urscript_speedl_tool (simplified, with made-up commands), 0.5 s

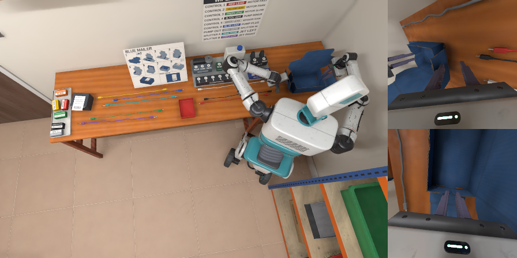R 978 1343 869, -1 99 11, -14 -11 98, 21. L 651 1334 802, 59 77 26, -77 62 -11, 50. Base. Camera 2217, 0 95 32, 100 0 0

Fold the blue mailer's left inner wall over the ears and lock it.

right: speedl(in_tool([0.000, 0.000, 0.000, 0.00, 0.00, 0.00]), a=5)
right: rq_move(212)
left: speedl(in_tool([0.016, -0.103, 0.083, 0.16, 0.00, -0.04]), a=5)
left: rq_move(155)
set_base([0.000, 0.000, 0.000])
